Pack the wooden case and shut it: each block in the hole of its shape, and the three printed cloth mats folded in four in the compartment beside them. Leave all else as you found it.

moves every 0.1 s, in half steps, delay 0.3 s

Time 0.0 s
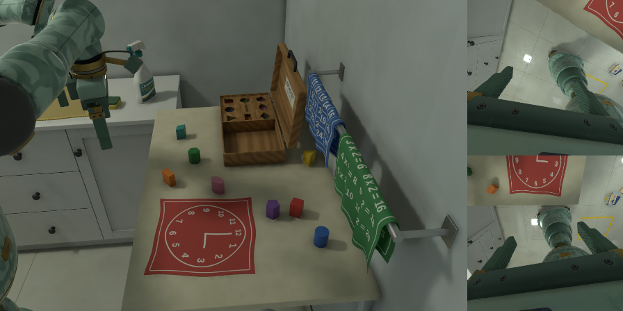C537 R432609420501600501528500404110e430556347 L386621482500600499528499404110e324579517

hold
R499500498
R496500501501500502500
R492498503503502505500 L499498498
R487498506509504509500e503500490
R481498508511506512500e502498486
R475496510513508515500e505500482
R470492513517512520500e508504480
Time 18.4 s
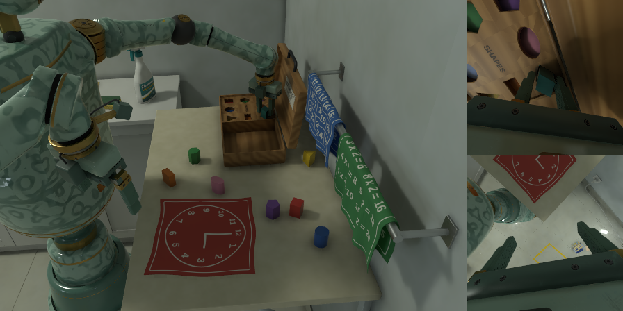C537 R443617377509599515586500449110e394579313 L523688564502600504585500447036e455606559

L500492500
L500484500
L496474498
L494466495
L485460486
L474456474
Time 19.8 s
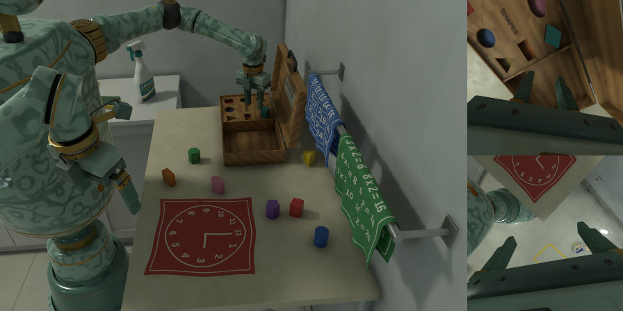C537 R443617377509599515586500449110e394579313 L512673548503600504578500438039e446597569

L478502452500534503500
L480502451498532501500
L477502450500532500500
L477502450500534500504
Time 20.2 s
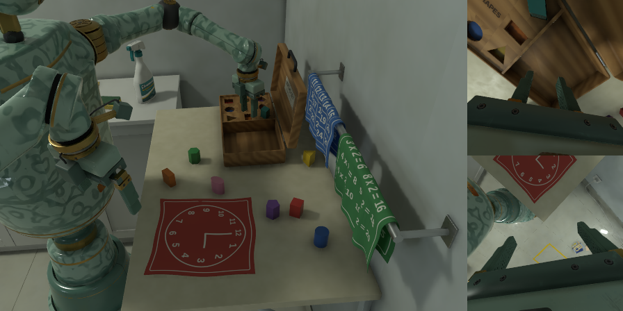C537 R443617377509599515586500449110e394579313 L508673537502600503560501420042e446597569

L478502452500534503500
L480502451500532503500
L479502449498532501500
L478502452500532500503e514494488
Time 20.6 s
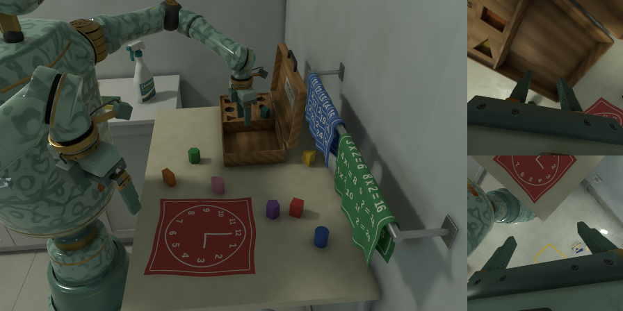C537 R443617377509599515586500449110e394579313 L503674526503600502537501407046e447597568

L478502452500534500500
L478502452498534501500
L477504450500532503500
L478502452501532502503
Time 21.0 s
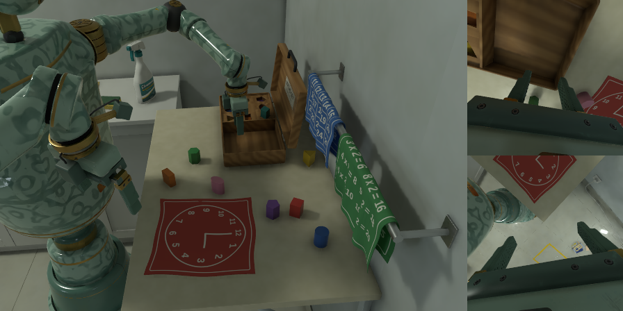C537 R443617377509599515586500449110e394579313 L499674515502600502513501401049e450597565

L480502451500534500500
L477502450498534501500
L478502452498532501500
L478502452498532501504
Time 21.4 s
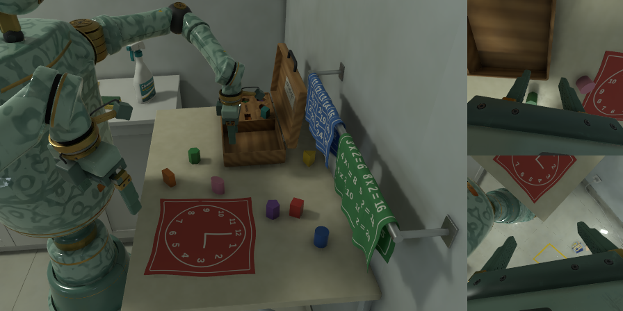C537 R443617377509599515586500449110e394579313 L494675504501600501488501401052e454598561

L480502451500534500500
L480502451500532500500
L478504452500530503500
L478510452500528503500
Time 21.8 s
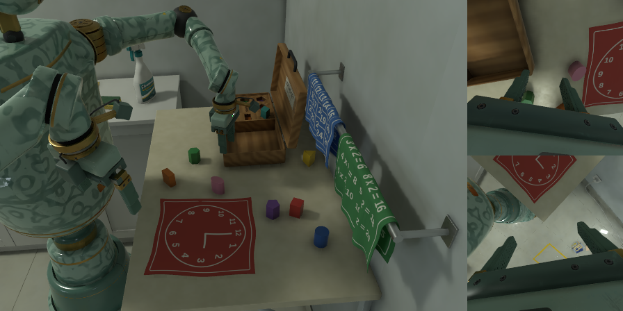C537 R443617377509599515586500449110e394579313 L490676493501600500463500407056e459599556

L482520454500520500500
L485528457500514500500
L487532465
L489532471
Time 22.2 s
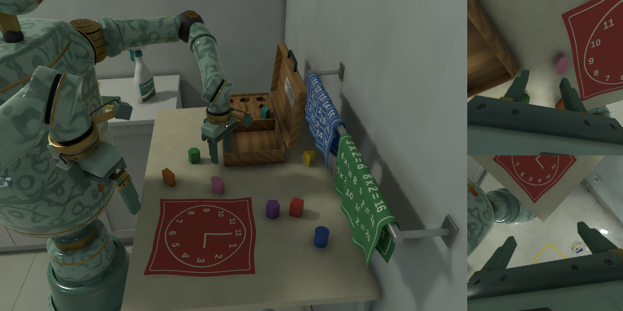C537 R443617377509599515586500449110e394579313 L486678482500600500443500418056e464601549

L493526480
L496516488
L497508492
L499502498
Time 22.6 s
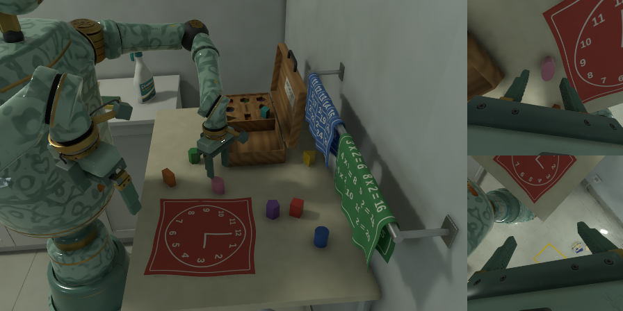C537 R443617377509599515586500449110e394579313 L483685475500600501440500420056e467605541

hold
hold
L498504501
L498512501
L500520503
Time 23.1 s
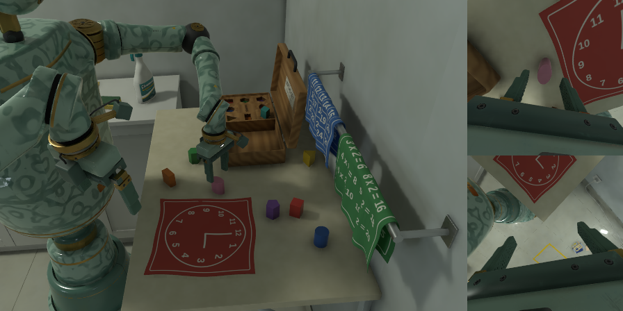C537 R443617377509599515586500449110e394579313 L483686474500600500440500420056e468607539

L500524503
L498524501
L498524501
L498520501499498498500
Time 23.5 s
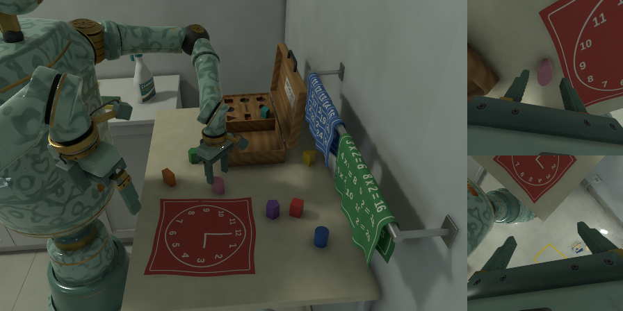C537 R443617377509598515586500449110e394579313 L483689474500600501440500420056e468608539

L498514501
L498506501
hold
hold
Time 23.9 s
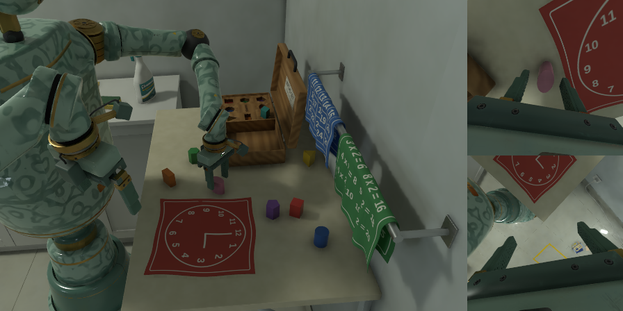C537 R443617377509598515586500449110e394579313 L483694474500600500440500420056e467612539

L500500500500500500494
hold
L498498501500500500494
L498498501
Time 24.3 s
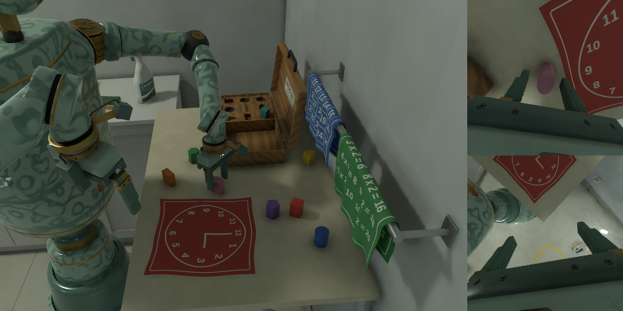C537 R443617377509598515586500449110e394579313 L483695475500600500440500420056e467612539

L500500500500500500494
L500500500
L500498500500500500494
hold
